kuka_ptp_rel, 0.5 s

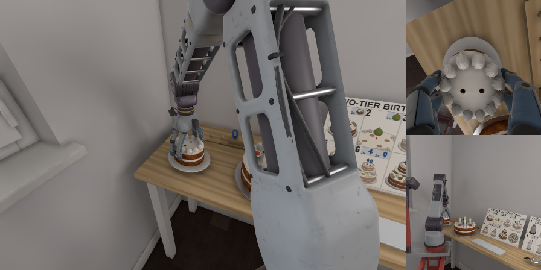R joints 3 26 107 0 47 63, 837 -31 81, 0 0 -100, 40 -92 0, 102, tips 18 -63 149, 18 55 150, -18 57 150, -18 -60 149. Torso joints 297. Base. Head -26 34. Camera 323 152 507, 74 -36 -57, -43 -90 0

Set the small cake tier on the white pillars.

PTP_REL {A1 -0.01, A2 -0.60, A3 -0.33, A4 0.00, A5 0.91, A6 -0.24}
GRIP(86.4)
